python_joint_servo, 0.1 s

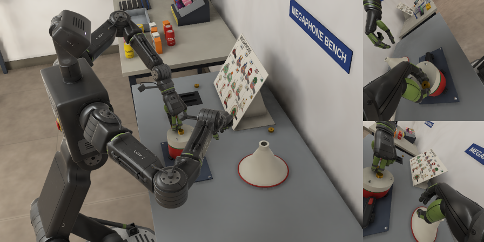R joints 59 75 -59 121 85 -45 -1, 448 -223 203, 15 15 -98, 70 68 21, 19, tips 15 30 124, 24 64 125, 6 64 125, -10 40 66, -21 39 59. L joints 106 30 -125 114 105 -25 -19, 371 12 119, -1 0 -100, -3 100 0, 15, tips 16 -29 124, 25 -59 126, 6 -59 125, -10 -42 56, -22 -41 51. Torso joints 455. Base. Camera -138 -1291 1163, 31 74 -59, 89 -44 -8
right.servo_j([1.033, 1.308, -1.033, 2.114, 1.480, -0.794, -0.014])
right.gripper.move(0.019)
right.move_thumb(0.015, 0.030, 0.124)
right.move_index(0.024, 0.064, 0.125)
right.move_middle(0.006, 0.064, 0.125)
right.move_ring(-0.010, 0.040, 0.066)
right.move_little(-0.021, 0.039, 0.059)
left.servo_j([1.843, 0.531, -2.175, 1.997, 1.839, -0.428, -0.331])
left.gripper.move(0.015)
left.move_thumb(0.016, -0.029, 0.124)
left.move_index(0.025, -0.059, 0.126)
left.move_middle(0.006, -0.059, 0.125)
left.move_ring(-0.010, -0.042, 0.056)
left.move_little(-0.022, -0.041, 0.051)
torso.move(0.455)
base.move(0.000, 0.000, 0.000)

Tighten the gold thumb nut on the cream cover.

right.servo_j([1.034, 1.310, -1.031, 2.114, 1.485, -0.795, -0.017])
right.gripper.move(0.020)
right.move_thumb(0.015, 0.029, 0.124)
left.servo_j([1.661, 0.571, -1.939, 1.893, 1.983, -0.705, -0.730])
left.gripper.move(0.000)
left.move_thumb(0.017, -0.056, 0.114)
left.move_index(0.021, -0.043, 0.120)
left.move_middle(0.005, -0.047, 0.120)
left.move_ring(-0.010, -0.042, 0.057)
left.move_little(-0.021, -0.041, 0.052)
torso.move(0.454)
